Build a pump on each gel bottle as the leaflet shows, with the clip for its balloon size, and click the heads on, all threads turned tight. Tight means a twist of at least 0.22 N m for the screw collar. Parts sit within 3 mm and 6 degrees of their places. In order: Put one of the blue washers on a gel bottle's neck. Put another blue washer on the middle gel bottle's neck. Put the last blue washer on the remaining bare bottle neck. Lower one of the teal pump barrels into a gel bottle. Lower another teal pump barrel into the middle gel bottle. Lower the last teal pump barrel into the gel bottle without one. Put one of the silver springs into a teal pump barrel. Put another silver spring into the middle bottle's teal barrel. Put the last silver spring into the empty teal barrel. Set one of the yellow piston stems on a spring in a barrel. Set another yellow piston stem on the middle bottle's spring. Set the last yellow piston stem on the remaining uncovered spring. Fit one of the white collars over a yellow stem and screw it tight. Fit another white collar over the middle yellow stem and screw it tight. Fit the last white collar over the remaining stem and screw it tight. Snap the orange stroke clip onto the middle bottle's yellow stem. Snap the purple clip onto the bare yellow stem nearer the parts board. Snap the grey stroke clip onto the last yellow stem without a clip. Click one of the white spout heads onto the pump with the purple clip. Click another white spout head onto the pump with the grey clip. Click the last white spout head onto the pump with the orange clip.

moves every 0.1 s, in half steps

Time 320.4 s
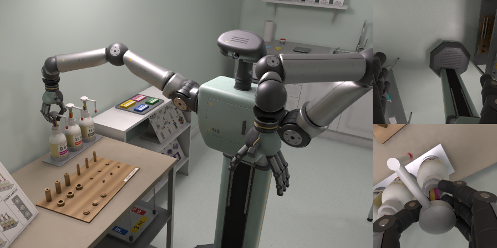C526 R350677615497600498423496436014t500484644i523513646m500516646r477514646e431592605 L552628440500600500418500557126t500576645i523426647m500426647r477426647e625556465

hold
hold
R504498500500506500500
R504498500500510500500
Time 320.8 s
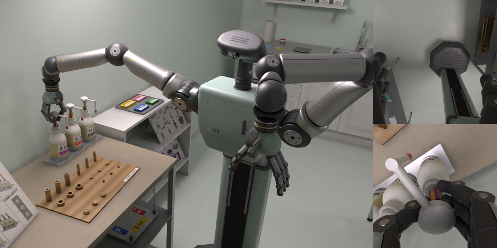C526 R350677615497600498422497438014t500484644i523512646m500516646r477513646e431592605 L552628440500600500418500557126t500576645i523426647m500426647r477426647e625556465

R503498502500508500500
hold
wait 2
Rt500501500m500498500
Rt500501500m500499500
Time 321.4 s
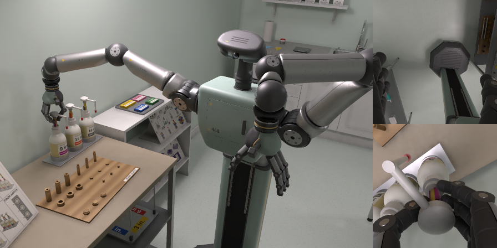C526 R350677615497600498420497440014t500484644i523512646m500516647r477513646e431593605 L552628440500600500418500557126t500576645i523426647m500426647r477426647e625556465

Rt500499500i500501500m500501500r500501500
hold
R503498499t500498500i500502500m500501500r500502500
Ri500502500m500502500r500502500
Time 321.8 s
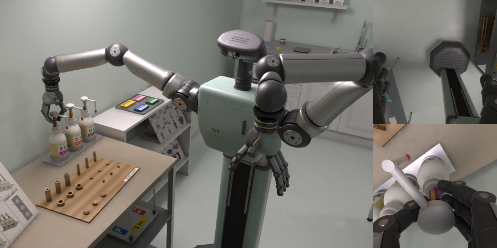C526 R350677615497600498420497440017t500482644i523513646m500517647r477514646e431593605 L552628440500600500418500557126t500576645i523426647m500426647r477426647e625556465

Rt500495500i500506500m500505500r500506500
Rt500491500i500511500m500508499r500510500
Rt500488501i500513501m500511500r500512501
Rt500487500i500514501m500512500r500513500
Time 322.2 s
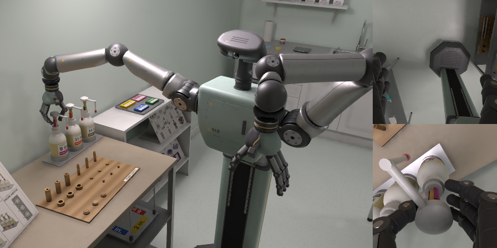C526 R350677615497600498420497440035t500473645i523524646m500526646r477525647e431593605 L552628440500600500418500557126t500576645i523426647m500426647r477426647e625556465

Rt500488500i500513500m500511500r500512500
Ri500509500m500507500
hold
hold
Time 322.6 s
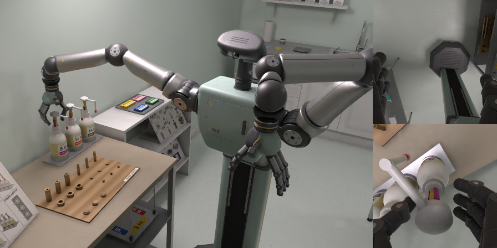C526 R350677615497600498420497440052t500464645i523535647m500534646r477534646e431593605 L552628440500600500418500557126t500576645i523426647m500426647r477426647e625556465

R504490500
R504480500
R504462500497500501500
R503442502
